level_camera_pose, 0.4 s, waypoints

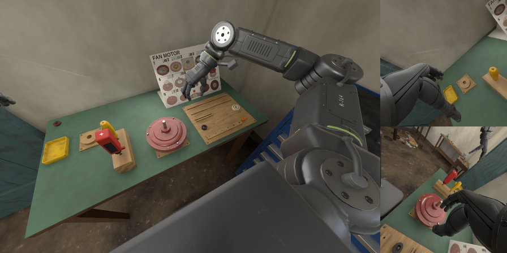R 20 321 391, 0 100 -1, -91 0 -42, 41, tips 12 13 105, 20 66 105, 5 66 105, -8 34 56, -18 33 50. L -445 222 202, 0 100 0, 46 0 -89, 81, tips 13 10 103, 18 -89 104, 3 -90 105, -11 -90 102, -24 -88 86. Base. Camera 570, 0 80 60, 100 0 0
R505580348500600499409500458041t500500500i500500500m500500500r500500500l500500500 L389555301500600500546500411081t500500500i500500500m500500500r500500500l500500500 B500500500

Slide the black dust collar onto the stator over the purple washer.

R519600355502600499412501453040r501500500l500499500
